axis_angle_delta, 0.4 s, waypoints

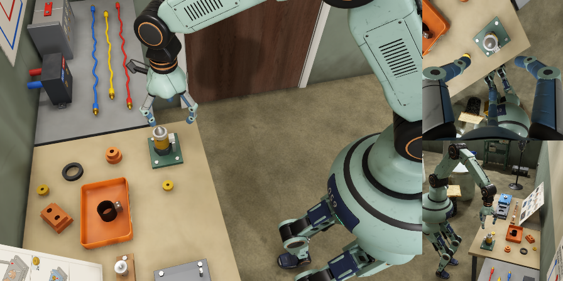R 460 -253 184, 0 0 -100, -92 -40 0, 88, tips 0 -52 147, 45 25 146, -45 26 147. Base. Camera 483 319 794, -13 -60 -79, -98 22 0

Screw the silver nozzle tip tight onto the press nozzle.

position: -3.5 1.9 1.6; rotation: 0.43 0.90 -0.06 0.4; gripper: 8.8; thumb: 0.0 0.0 0.0; index: 0.0 0.0 0.0; middle: -0.1 0.0 0.0
base: 0.0 0.0 0.0
